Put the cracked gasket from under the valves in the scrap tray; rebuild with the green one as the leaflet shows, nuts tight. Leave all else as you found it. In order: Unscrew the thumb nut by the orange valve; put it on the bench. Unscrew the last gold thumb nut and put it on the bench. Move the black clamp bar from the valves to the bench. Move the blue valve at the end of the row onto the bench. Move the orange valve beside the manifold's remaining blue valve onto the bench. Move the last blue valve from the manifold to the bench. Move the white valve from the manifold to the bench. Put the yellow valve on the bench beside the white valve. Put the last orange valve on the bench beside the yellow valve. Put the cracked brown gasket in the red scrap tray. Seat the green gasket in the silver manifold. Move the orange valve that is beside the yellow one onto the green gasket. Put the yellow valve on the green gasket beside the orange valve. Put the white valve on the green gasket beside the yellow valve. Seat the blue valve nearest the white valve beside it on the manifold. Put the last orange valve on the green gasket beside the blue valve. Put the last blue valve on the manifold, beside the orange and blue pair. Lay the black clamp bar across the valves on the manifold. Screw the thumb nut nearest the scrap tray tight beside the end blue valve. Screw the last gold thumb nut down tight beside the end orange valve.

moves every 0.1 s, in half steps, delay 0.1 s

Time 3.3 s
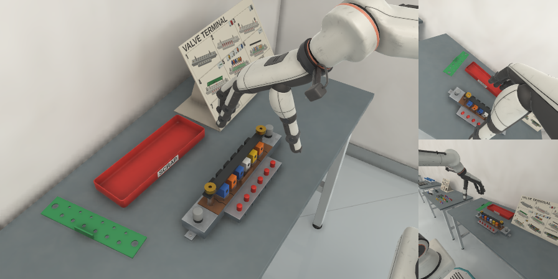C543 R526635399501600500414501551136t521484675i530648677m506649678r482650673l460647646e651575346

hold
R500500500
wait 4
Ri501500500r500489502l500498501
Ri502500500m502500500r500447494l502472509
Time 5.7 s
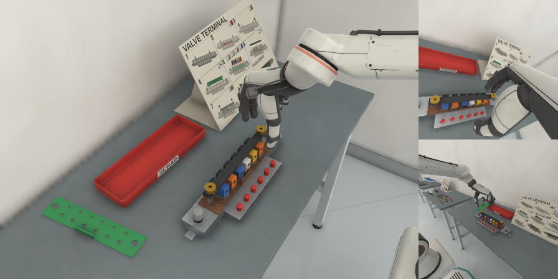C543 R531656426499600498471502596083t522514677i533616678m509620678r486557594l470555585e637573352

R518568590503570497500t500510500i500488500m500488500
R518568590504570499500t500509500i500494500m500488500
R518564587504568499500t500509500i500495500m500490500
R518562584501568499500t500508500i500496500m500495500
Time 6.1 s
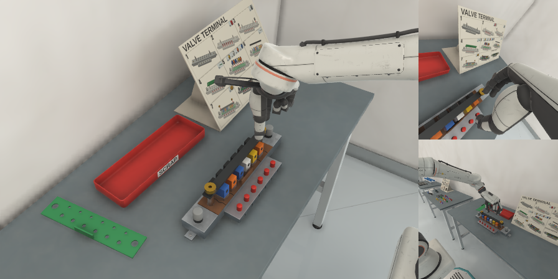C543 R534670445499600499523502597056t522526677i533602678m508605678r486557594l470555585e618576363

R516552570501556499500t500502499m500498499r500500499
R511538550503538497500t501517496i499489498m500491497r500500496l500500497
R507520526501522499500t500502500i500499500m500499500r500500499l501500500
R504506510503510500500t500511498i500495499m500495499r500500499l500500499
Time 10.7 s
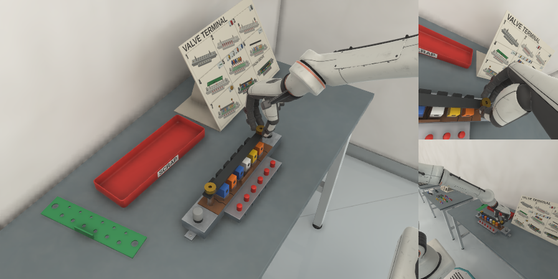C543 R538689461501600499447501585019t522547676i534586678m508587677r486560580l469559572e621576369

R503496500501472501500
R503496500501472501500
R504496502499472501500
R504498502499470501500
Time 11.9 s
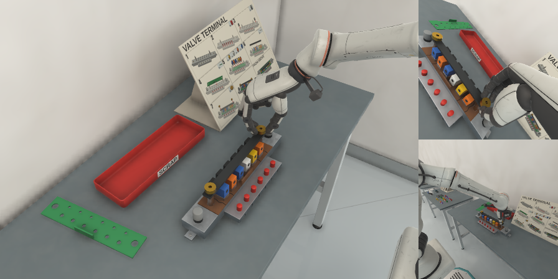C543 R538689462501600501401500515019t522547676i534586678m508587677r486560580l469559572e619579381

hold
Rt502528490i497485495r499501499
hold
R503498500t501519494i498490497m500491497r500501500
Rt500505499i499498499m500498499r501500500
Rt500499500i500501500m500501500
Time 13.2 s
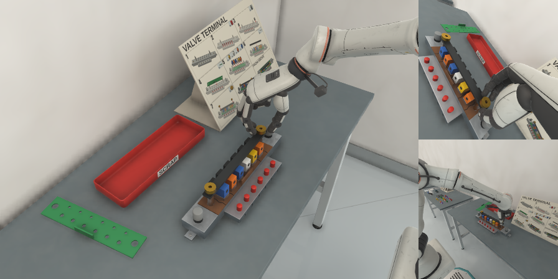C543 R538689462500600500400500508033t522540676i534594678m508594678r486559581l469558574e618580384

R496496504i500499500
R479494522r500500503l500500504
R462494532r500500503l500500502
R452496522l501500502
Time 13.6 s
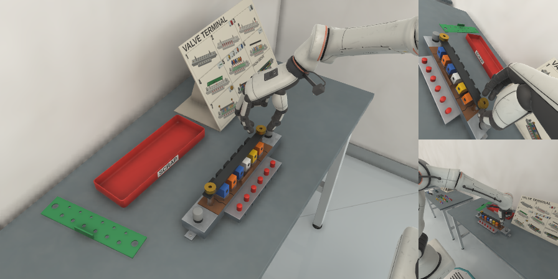C543 R536689464500600500400500508035t522538676i534595678m509595678r486557589l469556582e617582386

R450496499t500503500r499500503
R456496473t501505500r499500503l501499501
R472498452t504506500l500499501
R504498448t507504500
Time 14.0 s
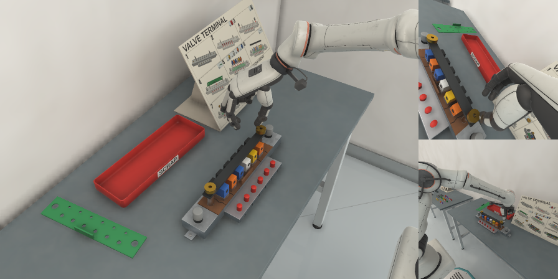C543 R526688466501600500400501508037t516536677i534595678m509595678r486557592l470556584e612584389

R530498450499502501500t511500501r500500501
R549498477t507495501
R552500504t504491502
R540500529t499492501
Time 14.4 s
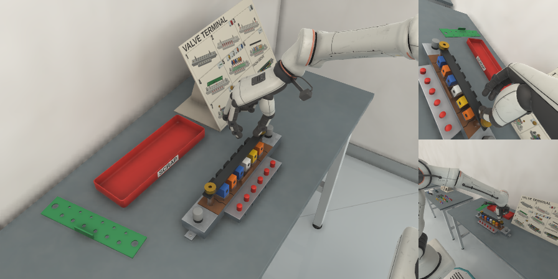C543 R530688458500600501400500508029t525545676i534595678m509595678r486557594l469555585e616580382

R521500543t496493501
R495500545t492495500
R473500536t492500500
R454498515t493504499
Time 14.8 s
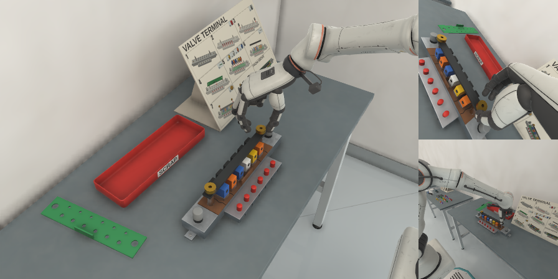C543 R534688465500600500400500508041t526532678i534595678m509595678r486557594l469555585e616582386

R451498491t497507499
R463498463t500509499
R487498447t504509499
R518498448t508505500
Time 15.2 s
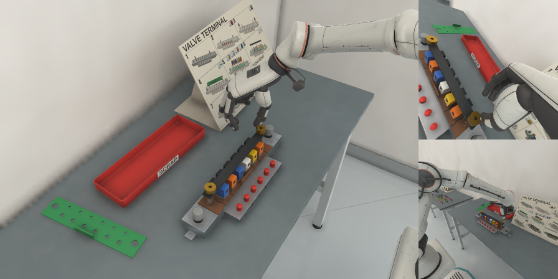C543 R525688465501600500400501508037t513536676i534595678m509595678r486557594l469555585e612584388

R543498464t509499501
R553500489t507494502
R550500516t503488503
R532500538t498487502
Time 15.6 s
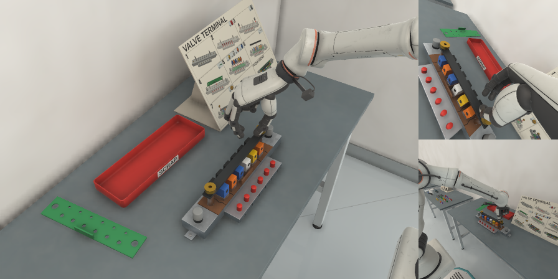C543 R531688458500600501400500508025t526548675i534595678m509595678r486557594l469555585e616580382

R511500547t494488502
R483500543t491495500
R463498528t492501500
R452498501t494505499
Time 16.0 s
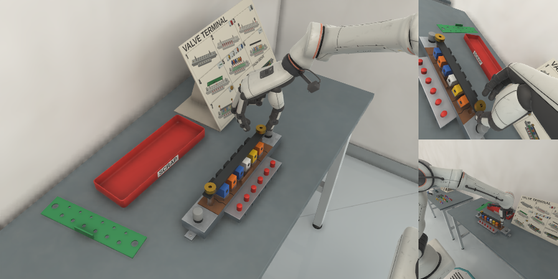C543 R533688466500600500400500508044t524530678i534595678m509595678r486557594l469555585e615583387

R456496476t498508499
R476496454t502510499
R502498446t507509499
R529498452t512504500
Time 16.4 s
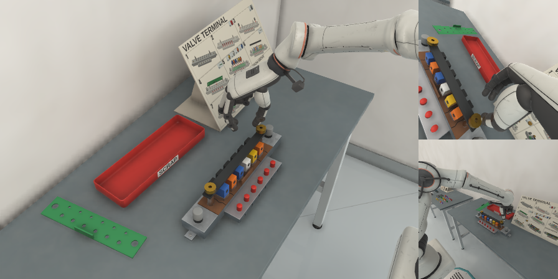C543 R525688464501600501400501508036t510537676i534595678m509595678r486557594l469555585e612583387

R548498469t514495502
R554500502t508490503
R543500529t502487503
R521500543t498488503
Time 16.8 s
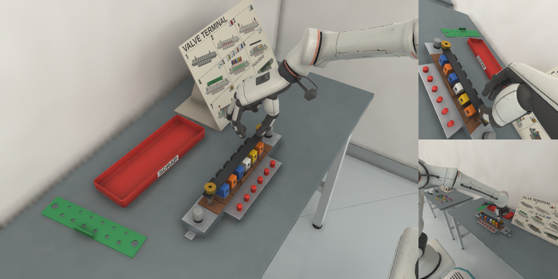C543 R532688458500600501400500508027t527547675i534595678m509595678r486557594l469555585e617580382

R498500548t493492502
R472500537t492498500
R457498515t493503499
R452496487t496507499
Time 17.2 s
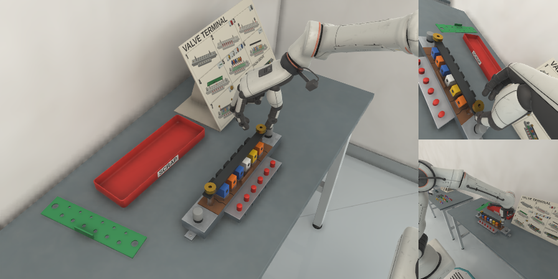C543 R532688467500600500400500508044t524529678i534595678m509595678r486557594l469555585e615583388

R462496464t500510499
R487496447t505511499
R516498444t509508499
R540498458t515501501
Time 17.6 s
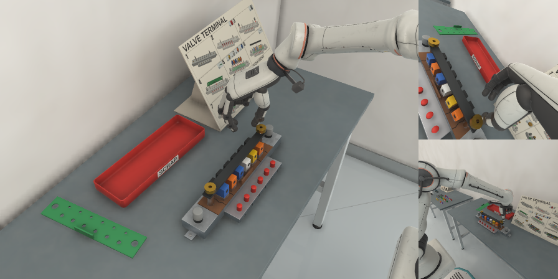C543 R525688463501600501400501507032t509541675i534595678m509595678r486557594l469555585e613583387

R556498487t510493502
R559500519t504492502
R548500529t500493501
R527500521t498495501
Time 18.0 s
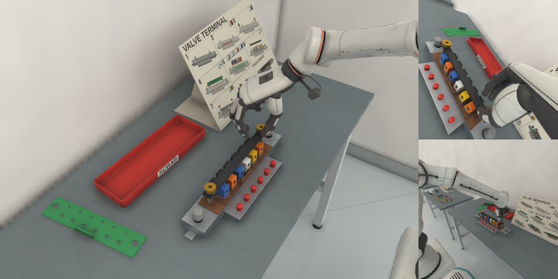C543 R534688459500600501400500508032t527541676i534595678m509595678r486557594l469555585e618580382

R510498505t496498500
Rt496500500
hold
R497498506t498501500
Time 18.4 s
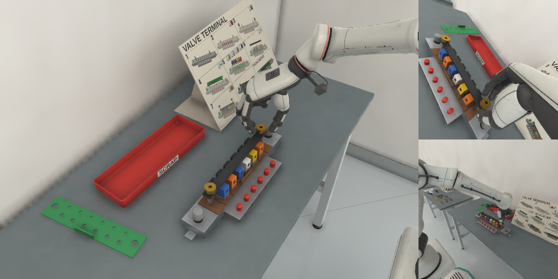C543 R538688462500600500400500508036t523537677i534595678m509595678r486557594l469555585e618580383

R482498522
R465498533
R454498524
R452498504
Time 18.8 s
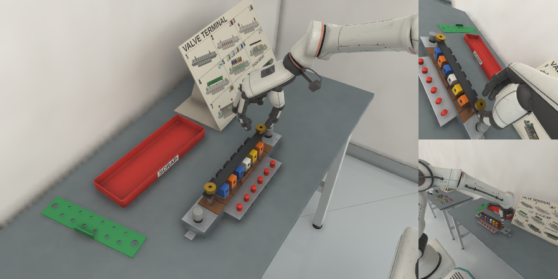C543 R534687466500600500400500508037t520536677i534595678m509595678r486557594l469555585e616582387

R458498479t503503499
R471498459
R496498449
R525500453t505496501
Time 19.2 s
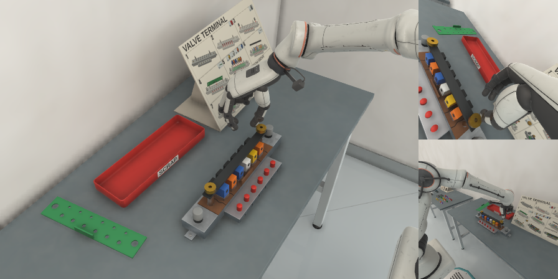C543 R525687464501600500400501508031t518542675i534595678m509595678r486557594l469555585e612584388

R545498472
R554498497t500494502
R553498519t499495501
R546500529t497496501
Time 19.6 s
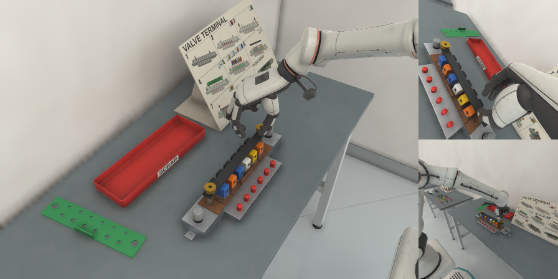C543 R532687458500600501400500508034t525539676i534595678m509595678r486557594l469555585e617580381

R528500518t497499500
R510498505t498501500
R501498499t499502499
hold
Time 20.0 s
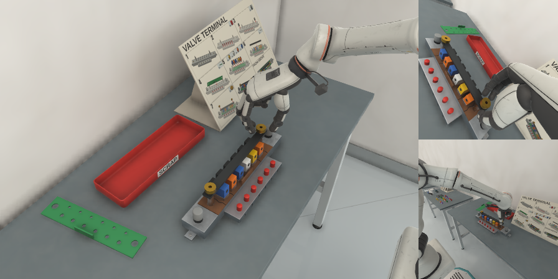C543 R538687462500600500400500508037t522536677i534595678m509595678r486557594l469555585e618580383

hold
Ri500498500m500499500
Rt500504500i500494500m500495500
hold
Ri500494500m500495500
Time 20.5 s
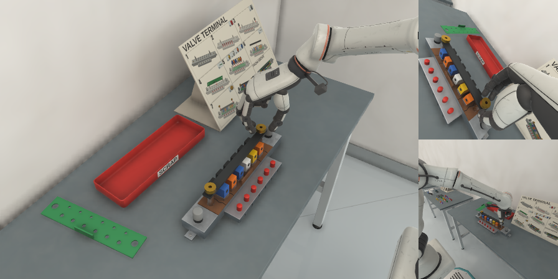C543 R538688462500600500400500508033t521539676i534592678m509593678r486557594l469555585e618580383

Rt500503500i500494500m500495500
Rt500503500i500497500m500495500
Rt500503501i500500499m500501500
Rt499500500i500497499m500499499
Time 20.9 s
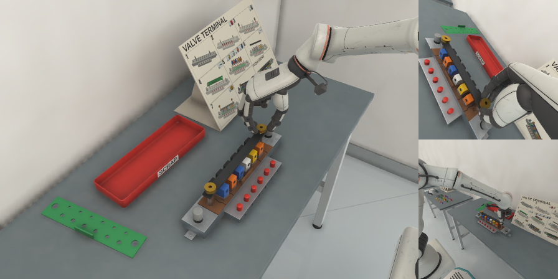C543 R538687462500600500400500508024t522543676i534587679m509588678r486557594l469555585e618580383

Rt500504499i499494499m500496499r500500499l501500499
Rt501508497i499492498m499493498r500500496l501501496
Rt501511497i498492498m499492498
R504490499t501511497m499493497r500500496l501501496
